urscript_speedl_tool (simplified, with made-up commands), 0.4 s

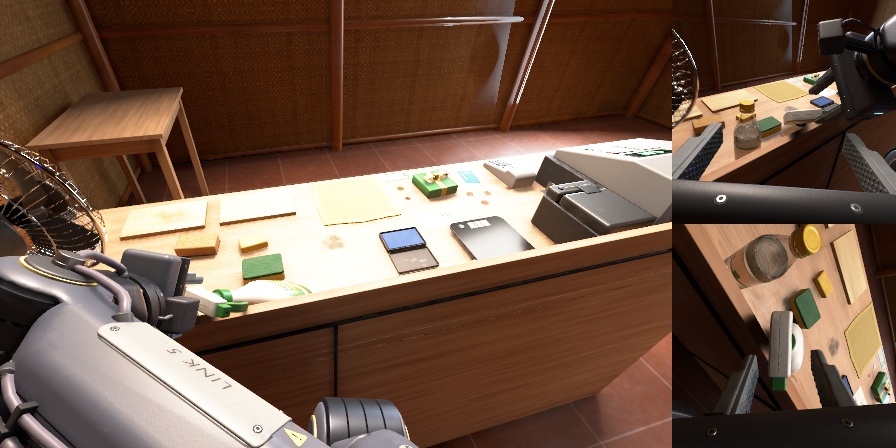R -192 335 254, -4 75 66, 16 -65 75, 48. L -334 292 134, 47 17 86, 88 0 -48, 110. Camera 579, 0 63 78, 100 0 0

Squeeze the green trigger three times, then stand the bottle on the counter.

right: speedl(in_tool([-0.002, 0.000, 0.011, -0.01, 0.02, 0.00]), a=5)
right: rq_move(144)
left: speedl(in_tool([-0.001, -0.001, 0.002, 0.00, 0.00, 0.00]), a=5)
left: rq_move(0)
